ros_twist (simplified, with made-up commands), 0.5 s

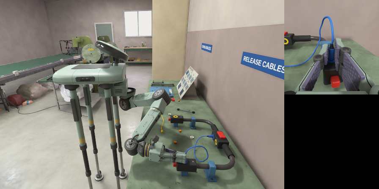R 505 -595 104, 95 -32 0, -32 -95 2, 12. Base. Camera 314 -1156 633, 2 93 -36, 100 -3 -2

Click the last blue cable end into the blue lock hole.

twist: {linear: {x: -0.001, y: 0.000, z: -0.005}, angular: {x: 0.00, y: 0.01, z: 0.00}}
gripper: {position: 0.030}
cmd_vel: {linear: {x: 0.000, y: 0.000}, angular: {z: 0.000}}
